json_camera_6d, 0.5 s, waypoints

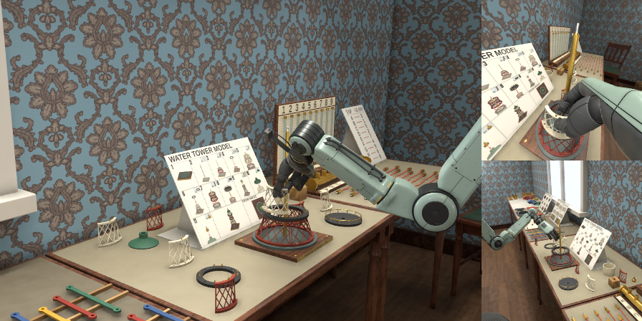R 110 88 1471, -43 79 44, 49 -20 85, 0, tips 19 46 148, 31 63 150, 8 62 149, -13 52 67. Base. Camera 1348, 1 -98 -22
{"arm": {"position": [0.110, 0.088, 1.471], "rotation": [-0.754, -0.583, 0.301, 0.493, -0.201, 0.847], "gripper": 0.000, "thumb": [0.019, 0.046, 0.148], "index": [0.031, 0.063, 0.150], "middle": [0.008, 0.062, 0.149], "ring": [-0.013, 0.052, 0.067]}, "base": [0.000, 0.000, 0.000]}

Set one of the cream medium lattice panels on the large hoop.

{"arm": {"position": [0.115, 0.090, 1.479], "rotation": [-0.746, -0.591, 0.307, 0.500, -0.193, 0.844], "gripper": 0.000, "thumb": [0.021, 0.062, 0.142], "index": [0.029, 0.056, 0.147], "middle": [0.007, 0.054, 0.146], "ring": [-0.013, 0.052, 0.067]}, "base": [0.000, 0.000, 0.000]}
